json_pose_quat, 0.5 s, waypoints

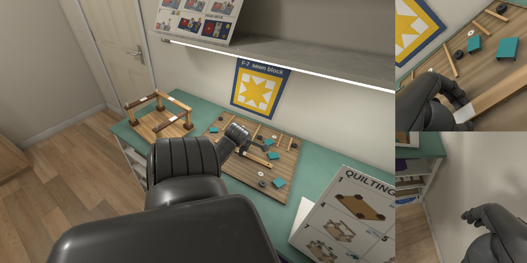R 277 -377 204, -25 5 -97, 95 -16 -26, 96, tips 15 -12 123, 21 106 124, 4 106 125, -13 107 122, -28 104 102. L 307 516 23, 1 0 -100, -71 -71 -1, 23, tips 15 -25 125, 24 -64 125, 7 -63 126, -10 -40 66, -22 -39 60. Base. Head 79 44. Camera 6 80 621, 14 71 -69, 98 -19 0
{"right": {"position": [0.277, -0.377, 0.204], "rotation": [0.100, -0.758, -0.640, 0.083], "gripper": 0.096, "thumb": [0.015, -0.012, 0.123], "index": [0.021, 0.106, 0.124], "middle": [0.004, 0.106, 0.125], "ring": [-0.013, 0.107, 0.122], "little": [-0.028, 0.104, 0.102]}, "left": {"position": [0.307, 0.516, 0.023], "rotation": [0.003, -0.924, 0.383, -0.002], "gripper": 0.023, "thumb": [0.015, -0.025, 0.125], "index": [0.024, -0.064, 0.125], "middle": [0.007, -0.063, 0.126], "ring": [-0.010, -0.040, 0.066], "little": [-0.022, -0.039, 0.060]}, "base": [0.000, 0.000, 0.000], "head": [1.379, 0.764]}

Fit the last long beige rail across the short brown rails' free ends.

{"right": {"rotation": [0.099, -0.758, -0.640, 0.083]}, "left": {"position": [0.306, 0.516, 0.039], "gripper": 0.006, "thumb": [0.017, -0.043, 0.120], "index": [0.023, -0.055, 0.123], "middle": [0.006, -0.055, 0.123], "ring": [-0.010, -0.040, 0.061], "little": [-0.020, -0.039, 0.055]}}
